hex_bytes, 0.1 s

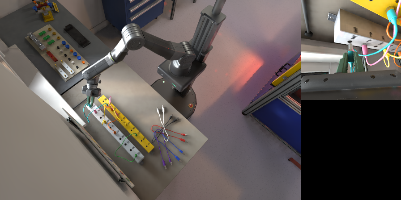R -347 1183 470, -18 71 -68, 97 0 -26, 14. Base. Camera 1302, 4 92 40, 100 -5 0

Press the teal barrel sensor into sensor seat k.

8227FD814800800800FFF800800800
